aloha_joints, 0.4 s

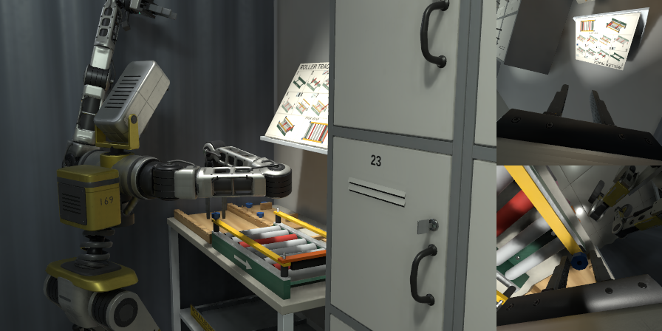R joints 89 56 -74 139 -78 100 -142, 281 -179 111, 0 0 -100, -72 70 0, 38. L joints 168 -7 129 19 111 102 162, 312 44 757, 40 -87 -28, 88 45 -13, 41. Torso joints 357. Camera -964 -1358 551, 76 63 -16, 64 -77 -1
[2.934, -0.124, 2.249, 0.334, 1.943, 1.786, 2.831, 0.37, 1.556, 0.975, -1.288, 2.425, -1.366, 1.752, -2.472, 0.35, 0.357]

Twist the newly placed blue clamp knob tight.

[2.934, -0.124, 2.249, 0.333, 1.943, 1.786, 2.832, 0.37, 1.549, 0.976, -1.285, 2.424, -1.373, 1.752, -2.534, 0.35, 0.357]
